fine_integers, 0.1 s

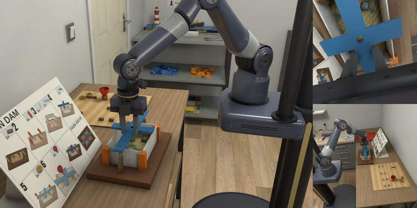R 454 368 965, 0 0 -100, -100 2 0, 31. Base. Camera 161 1254 1492, 20 -89 -42, -97 -22 1
45450,36789,96451,21997,-22382,-41,3120,0,0,0

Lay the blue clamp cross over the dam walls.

45420,36708,95980,22004,-22374,-38,0,13,-19,0
